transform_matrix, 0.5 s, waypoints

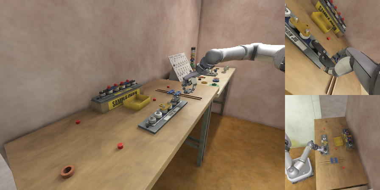R 436 -233 86, 0 0 -100, 97 -26 0, 14, tips 13 21 104, 13 57 105, 6 37 53, -8 35 48. Base. Camera 376 466 340, 41 -83 -38, -91 -42 -6
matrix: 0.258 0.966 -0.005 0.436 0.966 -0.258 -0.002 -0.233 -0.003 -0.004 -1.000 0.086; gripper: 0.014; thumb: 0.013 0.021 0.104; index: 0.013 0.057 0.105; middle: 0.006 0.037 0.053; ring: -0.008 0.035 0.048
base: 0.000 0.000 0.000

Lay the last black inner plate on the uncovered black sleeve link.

matrix: 0.255 0.967 0.001 0.495 0.967 -0.255 -0.004 -0.111 -0.004 0.001 -1.000 0.086; gripper: 0.000; thumb: 0.015 0.040 0.099; index: 0.015 0.039 0.099; ring: -0.009 0.035 0.047
